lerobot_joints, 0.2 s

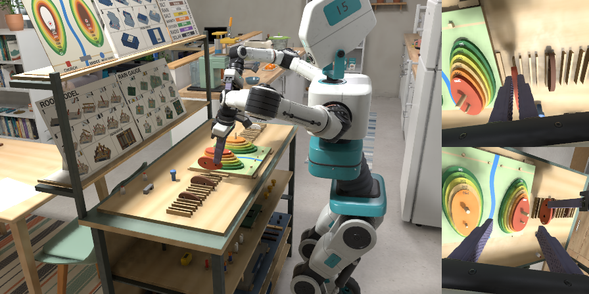R joints 111 34 -90 90 122 -75 -120, 481 -33 1088, 3 50 -86, 5 86 50, 82. L joints 127 48 -123 117 -80 64 60, 465 190 968, 26 -10 -96, 6 99 -9, 9. Torso joints 327. Base. Camera 8 1482 1574, 30 -88 -38, -95 -31 -4
{"right_j1.pos": 111.1, "right_j2.pos": 34.2, "right_j3.pos": -90.4, "right_j4.pos": 90.0, "right_j5.pos": 122.4, "right_j6.pos": -74.9, "right_j7.pos": -119.6, "right_grip.pos": 64, "left_j1.pos": 127.4, "left_j2.pos": 47.9, "left_j3.pos": -122.6, "left_j4.pos": 116.6, "left_j5.pos": -80.4, "left_j6.pos": 64.4, "left_j7.pos": 60.4, "left_grip.pos": 7, "t1.pos": 327.0, "forward.pos": 0.0, "left.pos": 0.0, "turn_left.pos": 0.0}

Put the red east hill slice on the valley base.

{"right_j1.pos": 111.1, "right_j2.pos": 34.2, "right_j3.pos": -90.5, "right_j4.pos": 90.0, "right_j5.pos": 122.4, "right_j6.pos": -74.9, "right_j7.pos": -119.6, "right_grip.pos": 64, "left_j1.pos": 128.8, "left_j2.pos": 53.5, "left_j3.pos": -119.1, "left_j4.pos": 115.7, "left_j5.pos": -74.1, "left_j6.pos": 64.0, "left_j7.pos": 55.1, "left_grip.pos": 0, "t1.pos": 327.2, "forward.pos": 0.1, "left.pos": -0.1, "turn_left.pos": 0.0}
